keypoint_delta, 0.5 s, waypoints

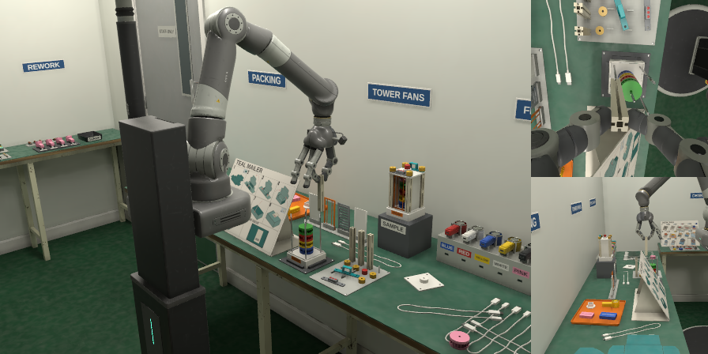R 164 559 1727, -5 100 -4, -77 -6 -64, 10, tips 0 -18 175, 30 94 176, 0 15 177, -30 95 176. Base. Camera 881, -1 31 95, 100 4 0

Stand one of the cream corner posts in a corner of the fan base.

R496511499493500493508501506t500511496i500500500m500484493r500500500 B500500500
